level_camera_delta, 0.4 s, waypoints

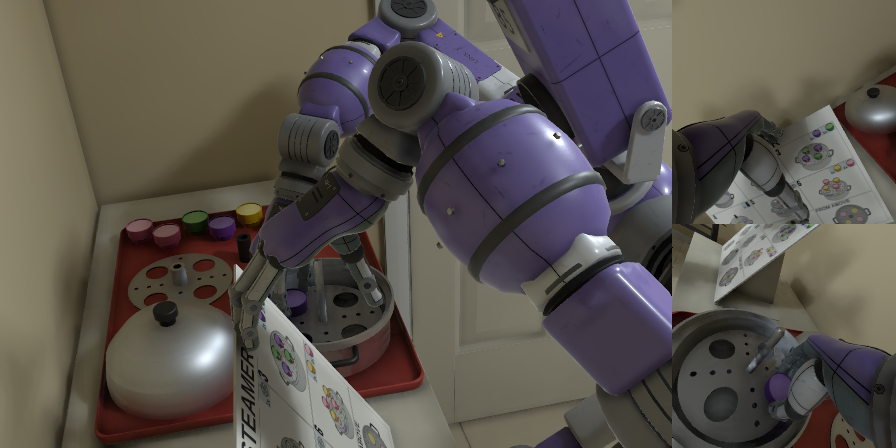R -109 637 874, 0 100 0, -50 0 -87, 42, tips 15 17 125, 24 74 126, 6 75 126, -10 43 56. L -52 419 555, 0 100 0, 97 0 25, 96, tips 15 12 123, 21 -106 124, 4 -106 125, -13 -107 122. Base. Camera 693, -4 51 86, 100 7 0

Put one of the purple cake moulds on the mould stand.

R499477504500498500507t500497500i500503500m500503500r500499503 L500500500i500499499 B500500500
